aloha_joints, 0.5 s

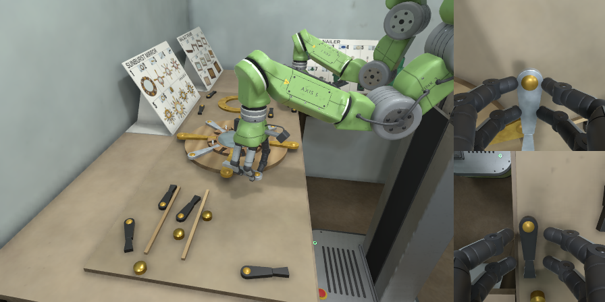R joints 35 -23 24 108 126 141 89, 305 -353 855, 0 0 -100, 100 3 0, 31, tips 18 -23 147, 18 24 147, -18 23 147, -18 -24 147. L joints 5 -13 36 88 57 -145 -62, 440 233 887, 1 1 -100, 41 91 1, 24, tips 18 20 146, 18 -20 146, -18 -16 145, -18 16 145. Torso joints 777. Base. Camera 398 822 1304, 15 -84 -52, -98 -17 0
[0.093, -0.223, 0.631, 1.543, 1.000, -2.530, -1.084, 0.19, 0.018, 0.020, 0.146, 0.018, -0.020, 0.146, -0.018, -0.016, 0.145, -0.018, 0.016, 0.145, 0.608, -0.403, 0.421, 1.886, 2.195, 2.454, 1.550, 0.25, 0.018, -0.023, 0.147, 0.018, 0.024, 0.147, -0.018, 0.023, 0.147, -0.018, -0.024, 0.147, 0.777, 0.000, 0.000, 0.000]

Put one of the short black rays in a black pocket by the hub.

[-0.245, -0.318, 0.665, 1.592, 0.999, -2.516, -1.084, 0.07, 0.018, 0.003, 0.139, 0.018, 0.005, 0.136, -0.018, 0.003, 0.137, -0.018, -0.003, 0.137, 0.608, -0.403, 0.421, 1.885, 2.195, 2.454, 1.550, 0.24, 0.018, -0.023, 0.147, 0.018, 0.024, 0.147, -0.018, 0.023, 0.147, -0.018, -0.024, 0.146, 0.777, 0.000, 0.000, 0.000]
